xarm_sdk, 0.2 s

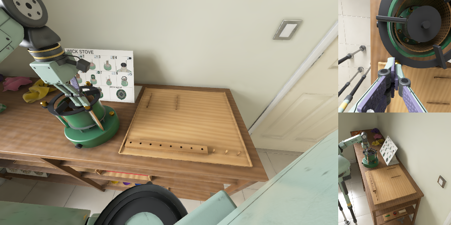R 644 81 240, 0 0 -100, 88 -48 0, 0. Base. Head -28 46. Camera 227 -38 507, 61 -33 -72, -47 -88 0
arm.set_servo_cartesian([643.6, 80.9, 240.1, 180.0, 0.0, 61.3])
arm.set_gripper_position(0)
base.move(0.0, 0.0, 0.0)
head.move(-28.0, 46.0)

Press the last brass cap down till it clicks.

arm.set_servo_cartesian([643.6, 80.8, 240.1, 180.0, 0.1, 61.3])
base.move(-0.2, 0.0, 0.0)
